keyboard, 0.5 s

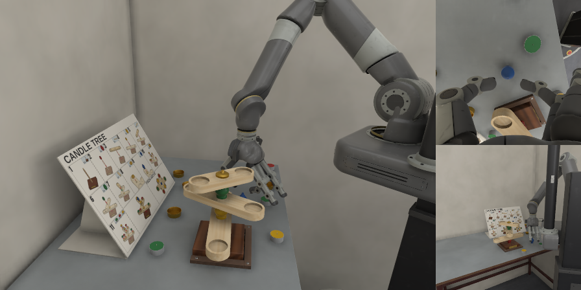R 98 476 888, 1 100 0, 80 -1 -60, 45, tips 0 -35 158, 30 125 157, 0 33 160, -30 124 157. Base. Camera 544, 1 34 94, 100 -3 0

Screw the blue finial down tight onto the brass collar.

> f5
